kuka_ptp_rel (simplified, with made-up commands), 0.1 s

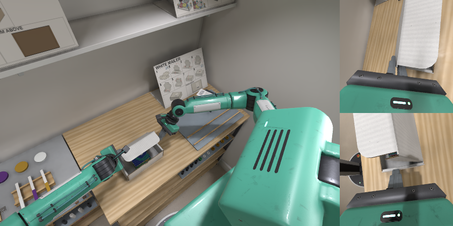R joints 66 46 -87 104 89 -55 -42, 536 -116 934, -3 50 -87, 100 6 1, 0. L joints 75 49 -104 119 33 -39 -1, 557 108 970, 51 -47 -72, -83 -4 -56, 6. Torso joints 748. Base. Camera 112 206 1799, 48 -42 -77, -58 -81 8

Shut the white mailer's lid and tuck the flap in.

R: PTP_REL {A1 -0.64, A2 -0.34, A3 -0.23, A4 -0.33, A5 -0.64, A6 0.58, A7 0.03}
L: PTP_REL {A1 -5.12, A2 0.35, A3 1.98, A4 1.07, A5 -10.92, A6 -1.57, A7 2.75}
L: GRIP(8.0)
